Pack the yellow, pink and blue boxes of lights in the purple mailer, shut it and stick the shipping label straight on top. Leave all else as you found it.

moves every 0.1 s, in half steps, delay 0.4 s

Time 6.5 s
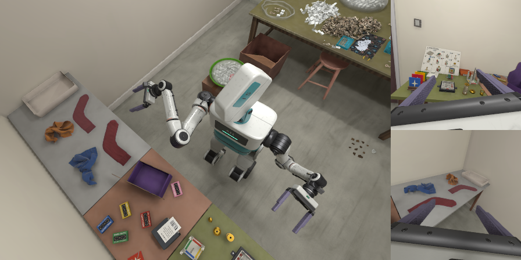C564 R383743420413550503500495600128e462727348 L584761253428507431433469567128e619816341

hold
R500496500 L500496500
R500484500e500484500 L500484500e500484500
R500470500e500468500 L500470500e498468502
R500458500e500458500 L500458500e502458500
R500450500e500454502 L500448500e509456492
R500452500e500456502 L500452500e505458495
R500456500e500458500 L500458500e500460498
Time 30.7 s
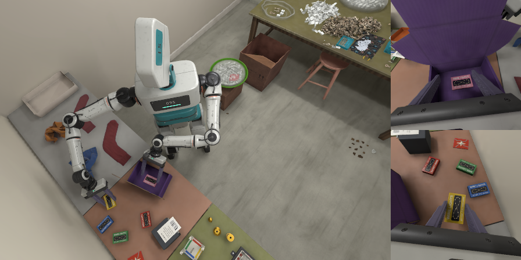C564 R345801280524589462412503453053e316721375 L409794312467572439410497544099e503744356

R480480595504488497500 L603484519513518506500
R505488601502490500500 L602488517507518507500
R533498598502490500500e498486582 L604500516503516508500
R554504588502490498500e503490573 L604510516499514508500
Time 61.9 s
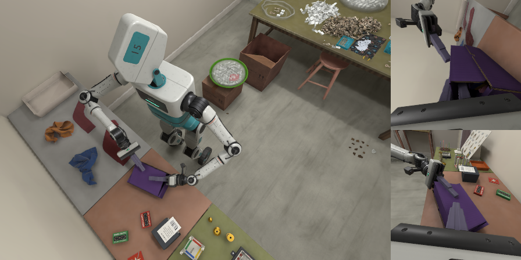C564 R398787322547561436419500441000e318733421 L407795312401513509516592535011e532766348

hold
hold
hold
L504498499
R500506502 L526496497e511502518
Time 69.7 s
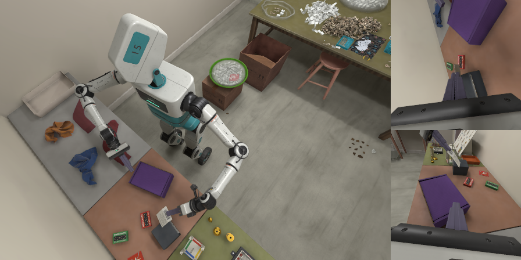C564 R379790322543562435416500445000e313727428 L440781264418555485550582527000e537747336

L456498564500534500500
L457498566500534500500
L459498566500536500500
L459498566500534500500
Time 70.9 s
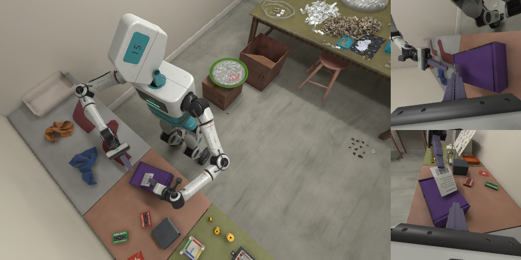C564 R379790322543563435416500445000e313727428 L411779308433556549555582483000e513756325

hold
R510504496505500503500 L500514498
R523506490507500505500 L499528496
R535508482509500507500 L507534495
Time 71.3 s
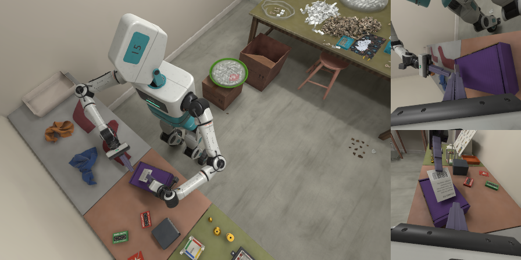C564 R380790322543562435416500445000e313727428 L409779312437556553554582478000e508757324

R545512480514500510500 L515530493
R549512479516502509500 L517528491
R545514480514502510500 L517528493
R534520486509500507500 L515530493
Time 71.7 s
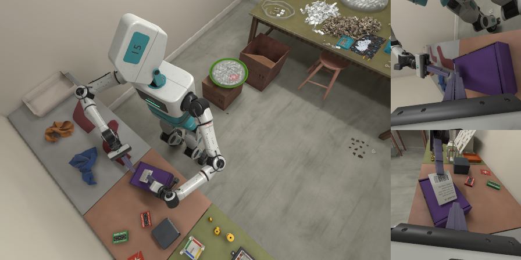C564 R383791321541566437416500445000e314727425 L409783311437556554553582478000e507758324

R525524490505500503500 L513532494
R513526494502500502500 L510532496500500500500
R508522497 L506528499
R506520499 L502518500
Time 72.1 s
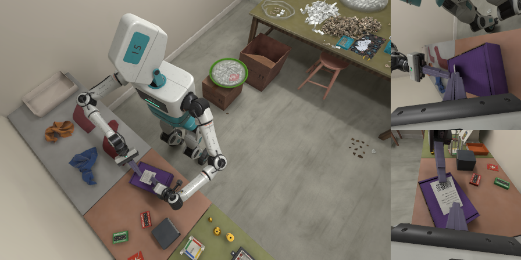C564 R393794316536575444416500446000e321727411 L413790310436556553553582479000e509759326

R504518499 L500506500500500500514
hold
R502516502
hold
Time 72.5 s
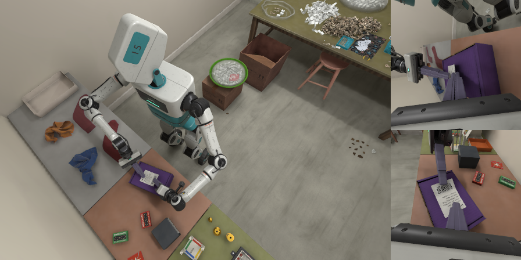C564 R396800315535576446416500446000e325730407 L415796309436555553553582479000e510761327

hold
R502516502504500501500
Re505496493 L502502500
L511500496
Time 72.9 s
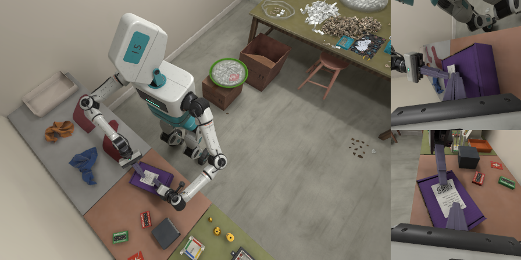C564 R396800315535576445416499446000e325730407 L415796309436555553553582478007e510761327

L523500490
L535500482
R502516502500500498500 L543502480
R502514502493500493500 L537506493
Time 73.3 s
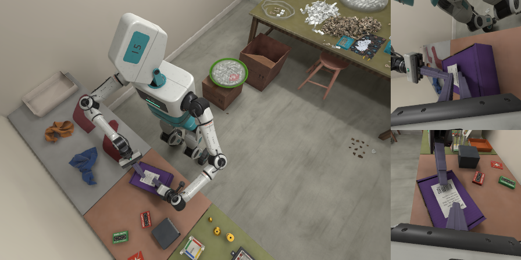C564 R396800315535576445416499446000e325730407 L415796309436555554553582478014e510761327

R502510502486500488500 L525510506
R504508501483500487500 L511512506
R508506501484500489500 L502510502
R517506495491500493500 L500510500
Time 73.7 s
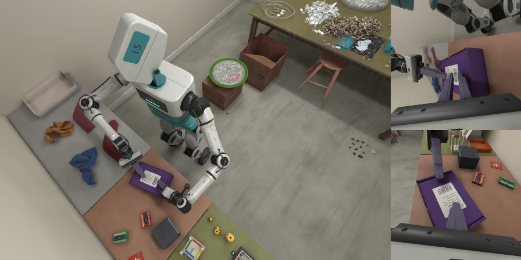C564 R396800315536575444416499446000e325730407 L423797306436555553553582479014e513759328

R527506489
R540506483
R550506481502500500500
R551508481e532516464
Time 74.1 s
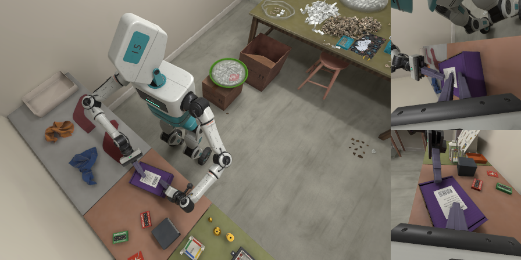C564 R397799315542563435416499446000e322737414 L425798307436555553553582478013e516759329

R551508479e534514464
R549508479e535514468
R544508482
R525508492
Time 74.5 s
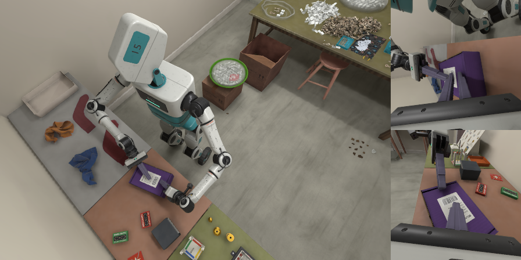C564 R408799310543562435416500445000e329742408 L425798307436555553552582478013e516759329

R506508497
hold
hold
R492480503 L502486500
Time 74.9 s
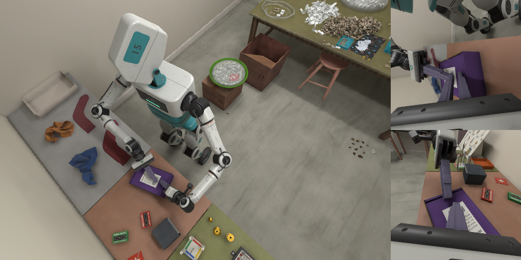C564 R417799307543562435416500445000e334744402 L425798307436555553552582478013e516759329

R479454508 L508466499
R449450519 L527450489
R418468533500500500540e440454551 L550448481500500500540
R405478537500500500540 L563452475500500500540
R405480537500498500540 L565462475500500500540
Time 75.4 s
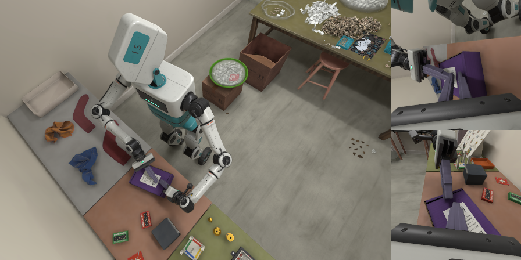C564 R417798307542563435416500446000e334744402 L426797307436555554553582479014e516759329

R405482537500498500540 L555472478500500500540
R403482537500500500540e457454570 L540480485500502500531
R403482537500500500540e464454571 L519490493
R407482535500500500535
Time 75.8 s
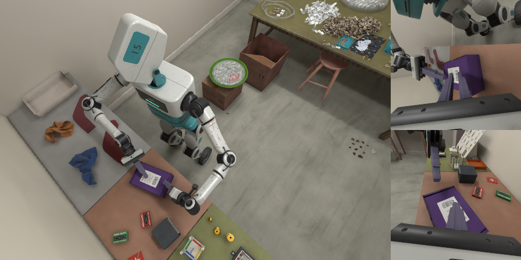C564 R401789313542563434416500446000e323734412 L435786303436556553553582479017e522753328

R422486532 L500500500
R441490524
R468494512
hold
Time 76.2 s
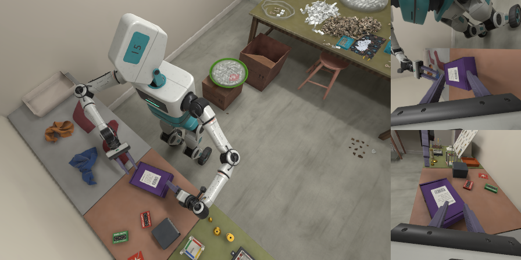C564 R376785323542562434416500446064e311723432 L444781300436556553553582478070e525749328

hold
hold
hold
hold
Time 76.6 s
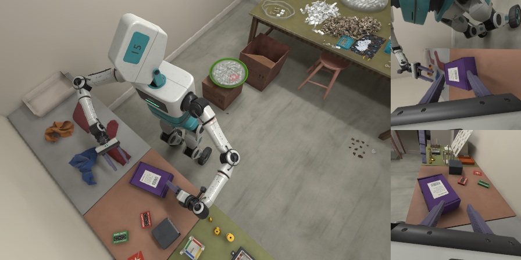C564 R366782327542562434416500446070e310723439 L444781300436556554553582478070e525749328

hold
hold
hold
hold
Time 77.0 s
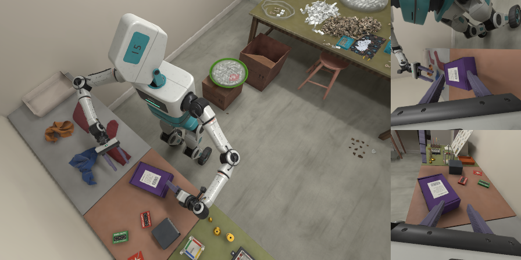C564 R366783327542563434416500446070e310723439 L444781300436556554553582478070e525749328

hold
hold
hold
hold
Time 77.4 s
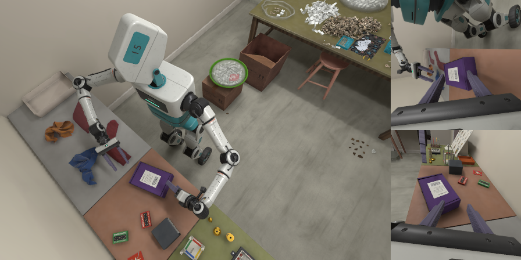C564 R366783327542563435416500446070e310723439 L444781300436556554553582478070e525749328

hold
hold
hold
hold
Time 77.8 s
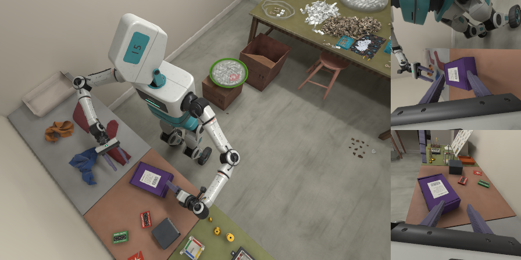C564 R366783327542563435416500446070e310723439 L444781300436556554553582478070e525749328

done
